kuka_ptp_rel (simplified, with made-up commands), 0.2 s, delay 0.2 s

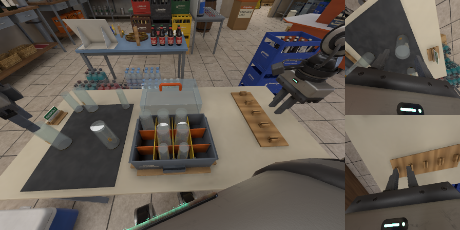R joints 80 109 -75 124 -84 92 -59, 256 -453 172, 1 0 -100, 96 -28 1, 22. L joints 118 57 -124 93 105 -80 -26, 465 337 165, 0 0 -100, 83 55 0, 68. Torso joints 392. Base. Head -19 50. Camera 113 -25 460, 60 -20 -77, -32 -95 0

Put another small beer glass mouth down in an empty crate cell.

R: PTP_REL {A1 0.06, A2 -0.06, A3 0.15, A4 -0.02, A5 0.08, A6 0.20, A7 0.05}
L: PTP_REL {A1 -1.89, A2 0.26, A3 0.80, A4 0.24, A5 -1.09, A6 0.85, A7 0.40}
SET_torso({t1 -0.8})
